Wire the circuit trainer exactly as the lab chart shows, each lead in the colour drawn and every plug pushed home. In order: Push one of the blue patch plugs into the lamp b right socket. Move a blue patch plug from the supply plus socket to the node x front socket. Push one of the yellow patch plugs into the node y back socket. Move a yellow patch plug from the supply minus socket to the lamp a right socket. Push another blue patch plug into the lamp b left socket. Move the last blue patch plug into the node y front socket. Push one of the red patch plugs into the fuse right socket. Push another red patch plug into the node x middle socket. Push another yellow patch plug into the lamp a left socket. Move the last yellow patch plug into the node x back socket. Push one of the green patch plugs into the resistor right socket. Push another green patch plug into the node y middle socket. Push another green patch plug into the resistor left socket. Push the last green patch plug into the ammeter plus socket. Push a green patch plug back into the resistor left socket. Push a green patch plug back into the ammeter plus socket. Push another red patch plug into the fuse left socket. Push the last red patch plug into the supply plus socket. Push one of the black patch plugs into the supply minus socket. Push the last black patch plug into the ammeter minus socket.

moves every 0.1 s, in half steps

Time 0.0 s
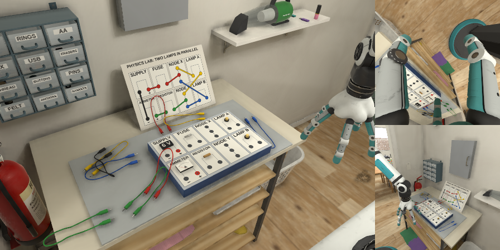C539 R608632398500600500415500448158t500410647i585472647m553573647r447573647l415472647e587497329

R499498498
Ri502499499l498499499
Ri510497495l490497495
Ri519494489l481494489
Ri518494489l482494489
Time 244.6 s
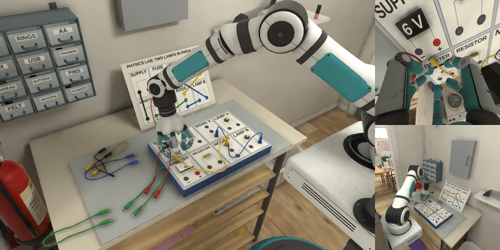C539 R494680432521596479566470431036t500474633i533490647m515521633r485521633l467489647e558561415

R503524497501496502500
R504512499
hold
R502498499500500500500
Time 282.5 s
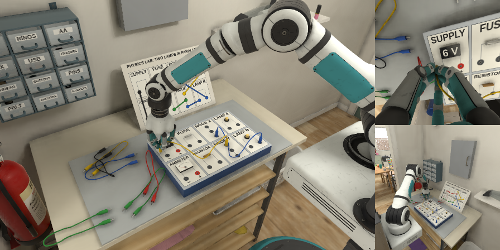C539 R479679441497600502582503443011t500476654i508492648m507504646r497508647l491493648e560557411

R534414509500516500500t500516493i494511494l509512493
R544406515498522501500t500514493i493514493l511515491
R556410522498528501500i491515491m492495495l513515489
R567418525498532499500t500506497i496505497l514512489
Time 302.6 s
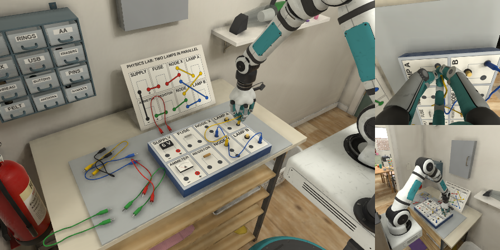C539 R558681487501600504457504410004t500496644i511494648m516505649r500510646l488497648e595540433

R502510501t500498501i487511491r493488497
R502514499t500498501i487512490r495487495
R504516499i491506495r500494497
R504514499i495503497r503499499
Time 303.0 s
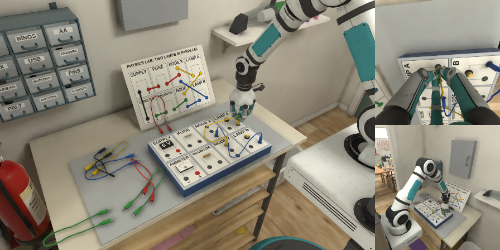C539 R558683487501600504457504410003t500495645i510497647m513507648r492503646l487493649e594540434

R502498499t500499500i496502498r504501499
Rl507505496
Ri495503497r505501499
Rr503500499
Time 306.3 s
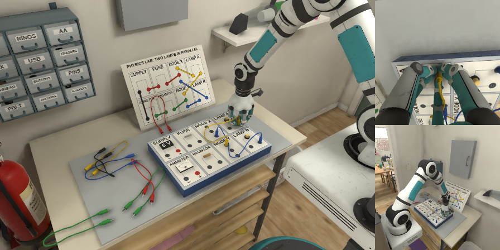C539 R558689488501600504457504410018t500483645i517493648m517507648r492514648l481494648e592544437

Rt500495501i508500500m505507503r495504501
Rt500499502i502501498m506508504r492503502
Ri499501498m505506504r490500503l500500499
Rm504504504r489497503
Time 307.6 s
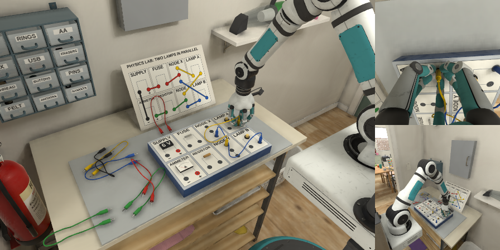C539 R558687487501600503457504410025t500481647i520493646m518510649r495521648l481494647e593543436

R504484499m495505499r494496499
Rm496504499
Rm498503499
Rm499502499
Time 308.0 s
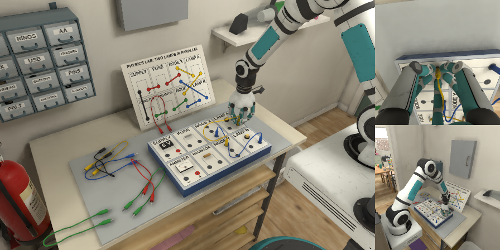C539 R558686487501600504457504410023t500480647i520493646m513515647r489516647l481494647e594542435

Rr499500500
R502496499
R501490498
R501486498
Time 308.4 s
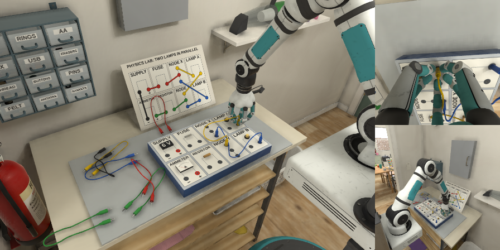C539 R558685487501600503457504410024t500480647i520493646m512516647r488516647l481494647e594541434

R502482499
R504482499
hold
hold
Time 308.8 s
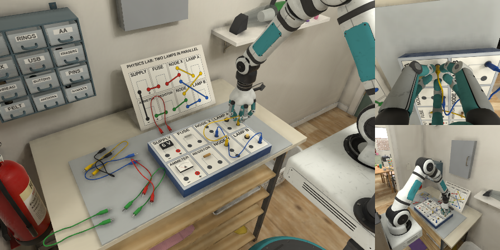C539 R558682487501600504457504410024t500480647i520493646m512516647r488516647l481494647e595540433

hold
hold
R502498499
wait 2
R502504499
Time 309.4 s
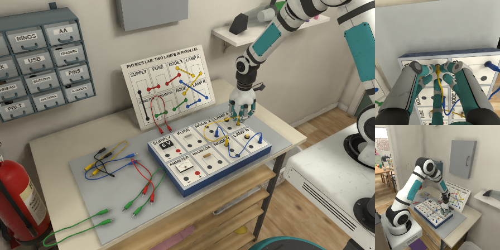C539 R558682487501600503457504410024t500480647i520493646m512516647r488516647l481494647e595540433

R502508499
R502506499
hold
hold
Rt500509500i492503500m495494500r505494500l508503500
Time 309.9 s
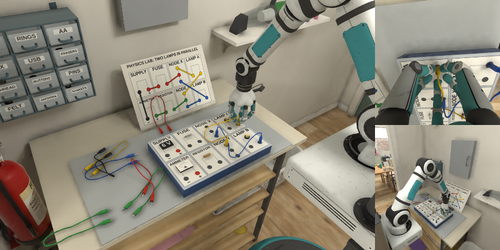C539 R558683487501600503457504410024t500480647i520493646m512516647r488516647l481494647e594541434

Rt500513500
Rt500513499i492502500m495494500r505493500l508503500
Ri492502499m495493499r506492498l509503498
Rt500505498i492502498m495494499
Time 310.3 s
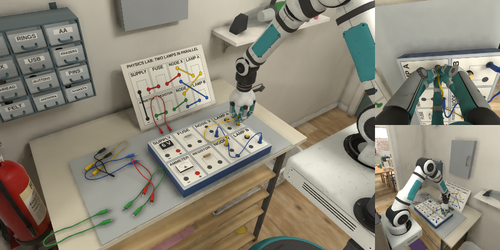C539 R558683487501600504457504410007t500491647i513496647m507510647r493510648l488497647e594541434

Rt500505497i493502498m496495498
Rt500504498m496494497
Rt500503498m494491494
Rm492487491
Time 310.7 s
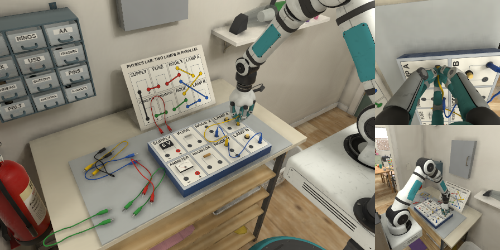C539 R558683487501600503457504410004t500491647i511497648m506509648r494509648l489497648e594541434

Rm491486490
Rm491486490
Rt500505497m491486489l506502497
Rt500509495l509503495
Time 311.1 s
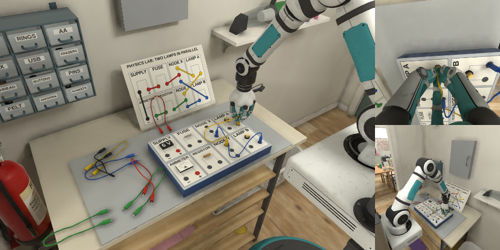C539 R558683487501600503457504410003t500490648i511496648m505507647r493507647l491497647e594541434

R502504499t500512493l512504494
R504510499t500515491l513505493
R504514499t500517489m490487489l513506492
R504518499t500518489m490487490r505495496l515506490
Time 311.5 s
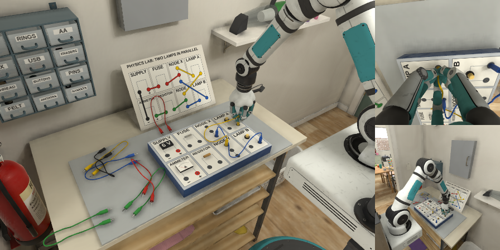C539 R558684487501600504457504410002t500492646i510497647m506507646r494508647l492498646e594541434

R504520499t500503499i494501497m497497499r503496498l503500498
R504522499498500499500t500504499i490502495m495494498r504494496l504500498
Rt500505498i486502492m493492496r506491494l505500497
R502524499t500507496i484502491m492491495r507489492l507500496
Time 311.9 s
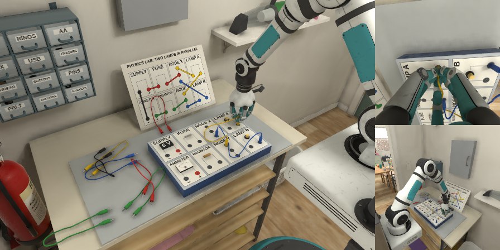C539 R558684487501600503457503410002t500491647i509497647m506508647r495507647l492497646e594542435

Rt500510493i484503490m491490493r509488490l509501495
R503524497t500511492i483503490m490489492r510487489l510502494
hold
R505524496
R506524498
R506524500
hold
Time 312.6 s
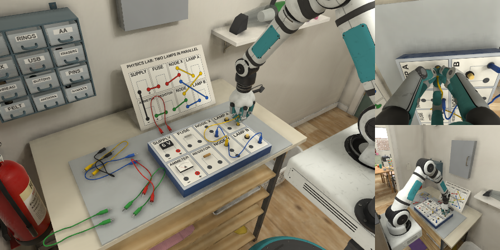C539 R558684487501600503457504410001t500491646i509496647m505507646r494506646l492497646e594542435

R504524499
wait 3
Rt500489499i508498501m505506501r495506501l492498501
hold
R504524501t500488499r495507501l492498501
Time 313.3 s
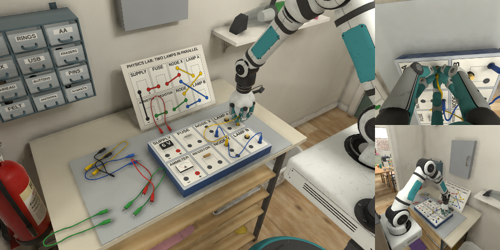C539 R558686487502600503457503410010t500482645i513495647m505507643r491509646l486495646e593542435

Rt500487499i508497500m504507500r496507500l492497500
Rt500494501i508497500m504507500r496507500l492497500
Rt500498502m505507500r496507500l492497500
Rm505506502r496506500l494498500
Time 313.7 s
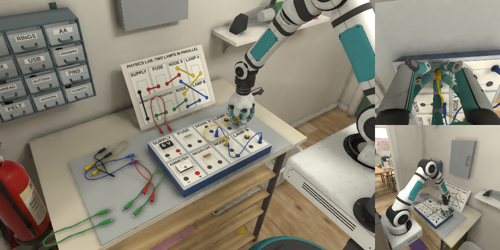C539 R558688487502600503457503410027t500474646i521492647m511515645r487516646l479492646e593543436

Ri502500500r498504501l497500500
Rm502502501
hold
hold
R502470499m500501500
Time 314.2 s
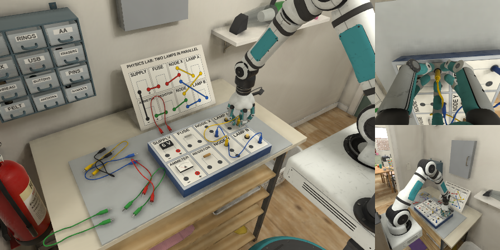C539 R558687487502600503457503410033t500476647i522492647m514519647r485520647l476492646e593543436

R502442499i501500500l501500501
R502434499
R502440499496498501500
R502444499494498502500
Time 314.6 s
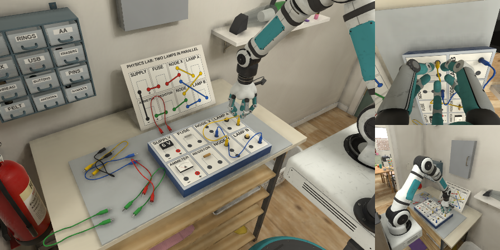C539 R558675487501600502457502410033t500475647i523492647m514520647r485520647l477492647e597537430

R502442501495500504500
R502434499
R502424499
R502418499
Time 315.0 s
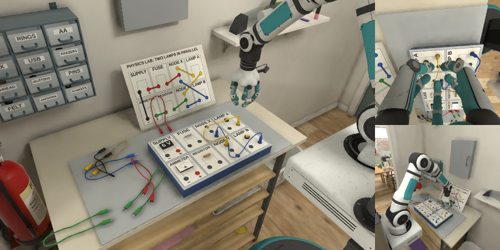C539 R558659487500600500457500410033t500475647i523492647m514520647r485520647l477492647e602532424

R502418499
R504420499
R504426499
R502452499
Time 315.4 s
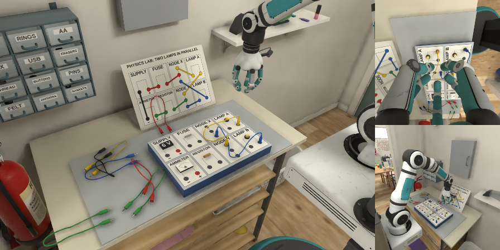C539 R558645487500600500457500410033t500475647i523492647m514520647r485520647l477492647e607527416

hold
hold
hold
R488498524t500501497i531490506m500500492r500500492l469490506
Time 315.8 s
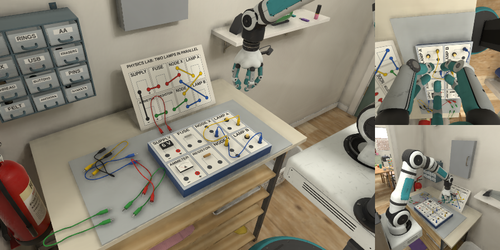C539 R558643487500600500457500410033t500476647i524492647m514520647r485520646l477492647e608526416

R472498547t500499488i589471482m502503488r498503488l410471482
R465500560t500498487i585473480r498503490
R465500560m502502493r499502493
R466498557
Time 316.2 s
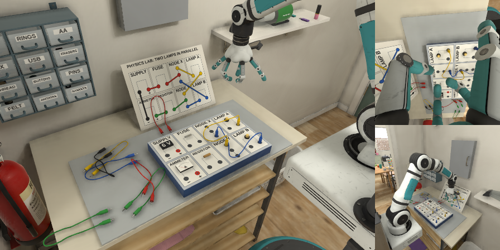C539 R550643500500600499457500410036t500474634i609465632m515521634r485521634l391464632e602532425

R467498553m500500498
R480498533t500500498r500500499
Rt500500499
hold
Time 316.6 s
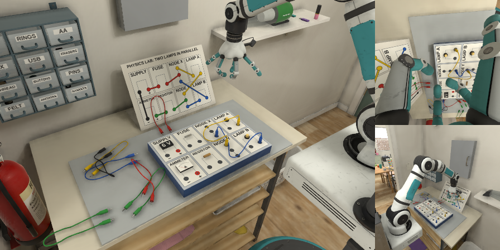C539 R546643506500600500457500410036t500474632i612464629m515521633r485521633l387463629e598536430

hold
Ri498500501l499500498
Ri489503509l508503507
Ri484505512l516505512
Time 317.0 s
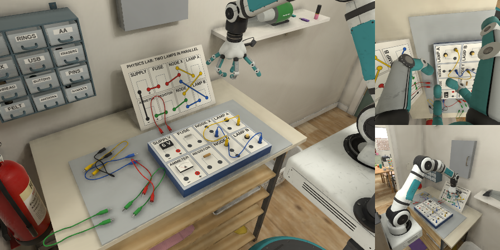C539 R546643506500600500457500410036t500474633i607465633m515521633r485521633l390464632e598536430

Ri484506511l516505512
Ri483506510l517505511
Ri482506509l517506509
Ri482506508l518506508
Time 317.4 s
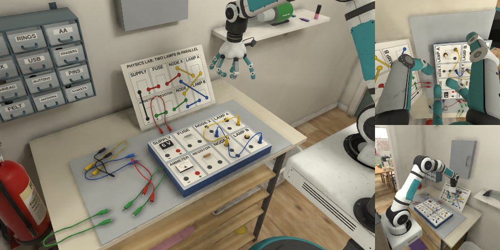C539 R546643506500600500457500410036t500474633i590471645m515521633r485521633l408470644e598536430

Ri482506506l518506507
Ri481506505l519506506
Ri481506504l519506504
Ri481506503l519506503
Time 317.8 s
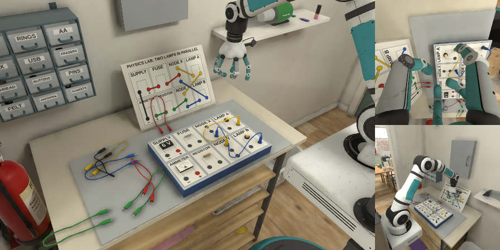C539 R546643506500600500457500410036t500474633i565479652m515521633r485521633l433478652e598536430

Ri481506501l519506502
Ri482506500l518506500
Ri486504499l514505499 B497505500
Ri490503498l510503499 B492515500
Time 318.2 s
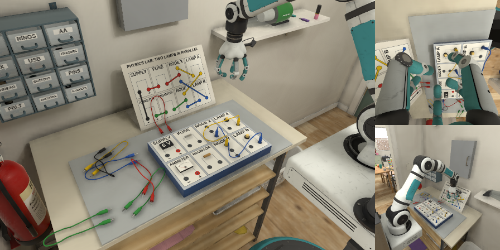C539 R546643505500600500457499410036t500474633i545485652m515521633r485521633l453485653e598536429

Ri493502498l508503498 B487526500
Ri494502498l507502498 B482534500
Ri494502497l506502498 B479541500
Ri494502497l505502497 B477545500
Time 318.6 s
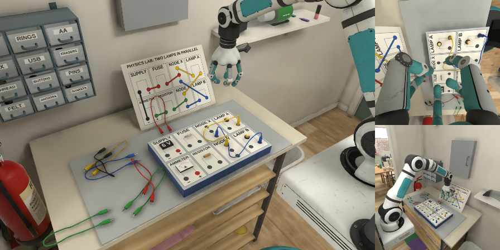C539 R536643490500600500457500410036t500474633i537488649m515521633r485521633l461487651e590536416

Ri495502497l505501497 B476546500
Ri497501498l505501497 B477543500
B479539500
Rl502501499 B483533500
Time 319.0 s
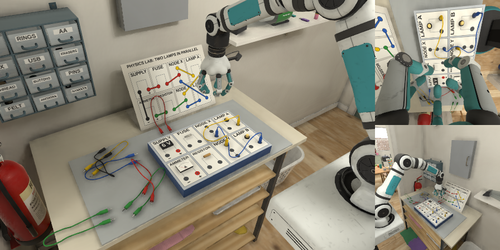C539 R526643472500600500457500410036t500474633i533489647m515521633r485521633l466489647e579536398

B487524499
B493513500
B498506500
B500509500
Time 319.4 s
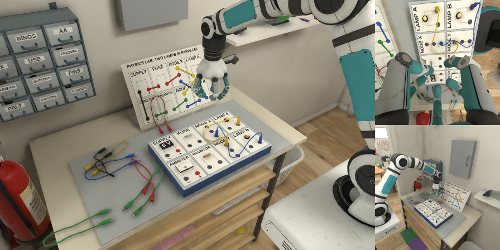C539 R523643468500600500457500410036t500474633i533489647m515521633r485521633l467489647e575536392

B500519500
B499531500
B498541500
B498549500
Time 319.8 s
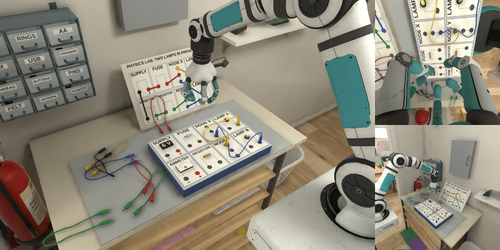C539 R513643461500600500457500410036t500474633i533489647m515521633r485521633l467489647e565536385

B498555500
B498559500
B497562501
R502498499 B497562501
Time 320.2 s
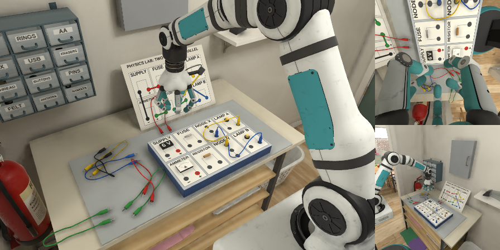C539 R489643445500600500457500410036t500474633i533489647m515521633r485521633l467489647e544536371

B497561500
B498558500
B498553500
B498545500
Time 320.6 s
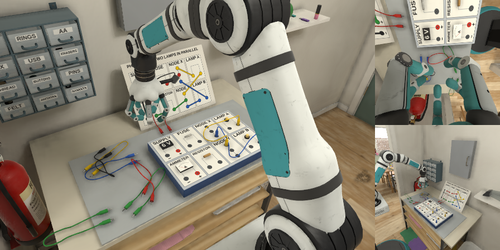C539 R469643432500600500457500410036t500474633i533489647m515521633r485521633l467489647e524536357

B499537500
B499527501
B499516500
hold
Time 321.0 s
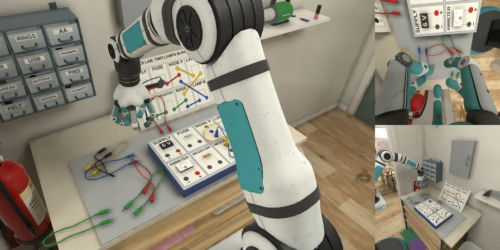C539 R461643426500600500457500410036t500474633i533489647m515521633r485521633l467489647e514536351

hold
hold
hold
hold
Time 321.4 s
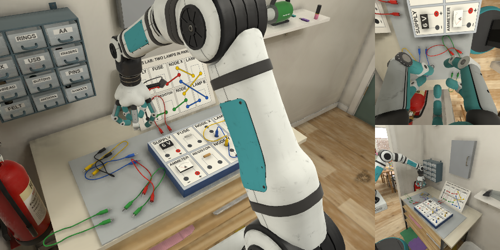C539 R461643427500600500457500410036t500474633i533489647m515521633r485521633l467489647e514536351

hold
hold
hold
R485498521501506498500
R464500543503512495500
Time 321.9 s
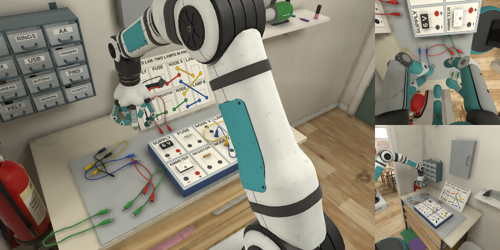C539 R460642428501600500456500410036t500474633i533489647m515521633r485521633l467489647e512538352

R445508563504520493500
R441520570508528490500
R445548565509536489500
R454578552513540488500
